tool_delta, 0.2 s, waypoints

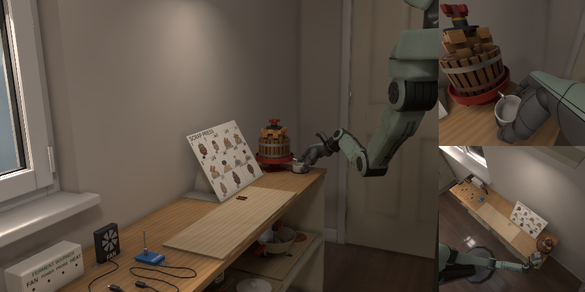R 381 578 2041, -66 75 0, 1 0 100, 56, tips 19 5 149, 19 108 150, 8 52 86, -13 50 74. Camera 1408, -1 22 98, 100 4 0

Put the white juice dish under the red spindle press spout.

R499500492500499500501t500500500i500500500m500500503r500498505
